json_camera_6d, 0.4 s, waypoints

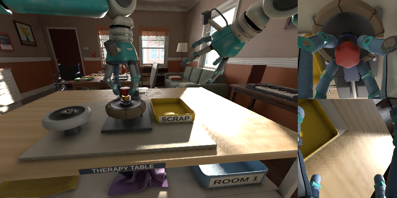R 180 -124 386, -32 31 90, 92 -14 37, 126, tips 0 -73 123, 72 0 123, 0 72 123, -72 0 123. L -71 -28 337, 1 94 33, -73 23 -65, 41, tips 0 27 123, 27 0 123, 0 -27 123, -27 0 123. Camera 233, 0 -94 -35
{"right": {"position": [0.180, -0.124, 0.386], "rotation": [-0.237, -0.942, 0.237, 0.917, -0.137, 0.374], "gripper": 0.126, "thumb": [0.000, -0.073, 0.123], "index": [0.072, 0.000, 0.123], "middle": [0.000, 0.072, 0.123], "ring": [-0.072, 0.000, 0.123]}, "left": {"position": [-0.071, -0.028, 0.337], "rotation": [0.688, 0.234, -0.687, -0.725, 0.232, -0.648], "gripper": 0.041, "thumb": [0.000, 0.027, 0.123], "index": [0.027, 0.000, 0.123], "middle": [0.000, -0.027, 0.123], "ring": [-0.027, 0.000, 0.123]}}

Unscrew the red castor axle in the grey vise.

{"right": {"position": [0.180, -0.124, 0.385], "rotation": [-0.238, -0.942, 0.237, 0.917, -0.137, 0.375], "gripper": 0.126, "thumb": [0.000, -0.073, 0.123], "index": [0.072, 0.000, 0.123], "middle": [0.000, 0.072, 0.123], "ring": [-0.072, 0.000, 0.123]}, "left": {"position": [-0.071, -0.028, 0.337], "rotation": [0.716, 0.231, -0.658, -0.698, 0.244, -0.674], "gripper": 0.033, "thumb": [0.000, 0.022, 0.123], "index": [0.023, 0.000, 0.123], "middle": [0.000, -0.023, 0.123], "ring": [-0.023, 0.000, 0.123]}}
